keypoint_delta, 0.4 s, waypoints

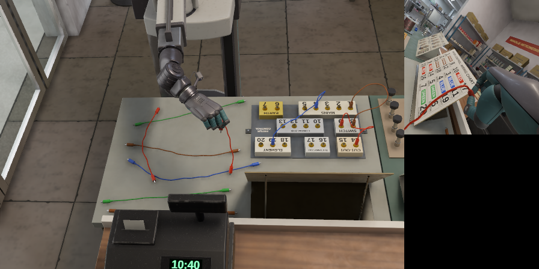R -53 1207 1037, 32 89 -32, 65 -45 -61, 0, tips 18 38 104, 19 59 103, 7 33 70, -8 29 64, -17 31 56. Base. Camera 1484, -7 76 64, 100 9 0

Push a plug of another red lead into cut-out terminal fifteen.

R562518450530498555531497543t501511493i502491495m500500500r500500500l500500501 B500500500
